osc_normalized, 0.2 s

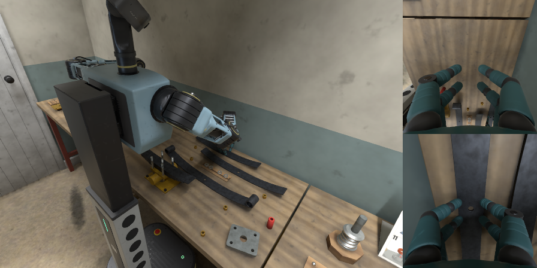R 542 -93 19, 0 0 -100, -100 -1 0, 30, tips 19 -21 131, 19 25 131, -19 25 131, -19 -21 131. L 362 430 236, 0 0 -100, 100 1 0, 28, tips 18 22 131, 19 -22 131, -19 -22 131, -19 22 131. Base. Camera -305 -629 740, 65 56 -52, 66 -75 2

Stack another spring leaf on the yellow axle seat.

[0.001, 0.000, 0.027, 0.000, 0.000, 0.000, 0.72, 0.000, 0.000, 0.000, 0.000, 0.000, 0.000, 0.000, 0.000, 0.000, 0.000, 0.000, 0.000, 0.000, 0.000, 0.000, 0.000, 0.000, 0.000, 0.49, 0.000, 0.000, 0.000, 0.000, 0.000, 0.000, 0.000, 0.000, 0.000, 0.000, 0.000, 0.000, 0.000, 0.000, 0.000]
